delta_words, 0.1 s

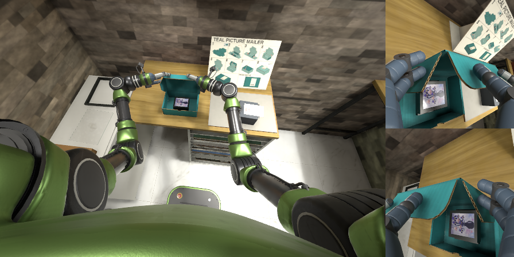R 15 605 616, -42 52 74, 82 57 6, 74, tips 0 -46 145, 12 45 147, -12 46 146. L -163 605 633, 62 47 63, 72 -65 -23, 64, tips 0 41 146, 12 -40 146, -12 -40 147. Base. Camera 815, 0 89 46, 100 0 0

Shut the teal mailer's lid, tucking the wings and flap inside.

R left 17 down 14 near 21 tipaway 2 ccw 2 tipright 1 close 1t500500500i500499500m500500500 L right 12 down 14 near 22 tipaway 3 cw 3 tipleft 1 open 1t500501500i500500500m500500500 B500500500
